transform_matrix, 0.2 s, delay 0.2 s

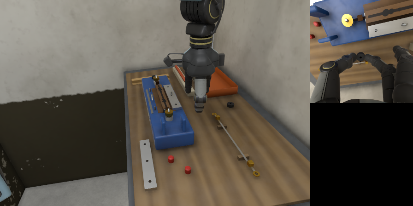R 679 -152 109, 0 0 -100, 77 63 0, 19, tips 0 -24 175, 30 95 177, 0 18 178, -30 94 176. Camera 194 -494 455, 57 65 -50, 72 -69 -7
matrix: -0.634 0.773 0.002 0.679 0.773 0.634 0.003 -0.152 0.001 0.003 -1.000 0.109; gripper: 0.019; thumb: 0.000 -0.024 0.175; index: 0.030 0.095 0.177; middle: 0.000 0.018 0.178; ring: -0.030 0.094 0.176

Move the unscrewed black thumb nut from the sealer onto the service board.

matrix: -0.629 0.777 0.004 0.677 0.777 0.629 0.003 -0.158 0.000 0.006 -1.000 0.040; gripper: 0.004; thumb: 0.000 -0.017 0.173; middle: 0.000 0.007 0.174
